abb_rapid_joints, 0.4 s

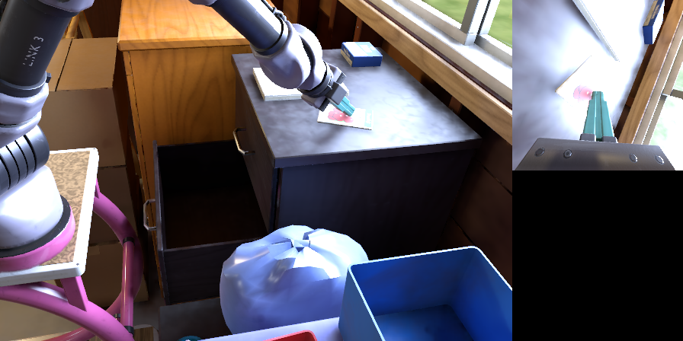R joints 35 31 49 115 47 -4 16, 880 12 450, 67 34 -66, 58 30 75, 0. Camera 503 -757 903, 18 78 -60, 98 -20 3
MoveAbsJ [35.5,31.2,49.1,114.9,47.0,-4.4,16.0], vmax, fine, tool0;
g_MoveTo 0.0;

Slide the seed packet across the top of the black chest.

MoveAbsJ [42.3,27.9,56.7,123.3,53.1,-7.2,13.2], vmax, fine, tool0;
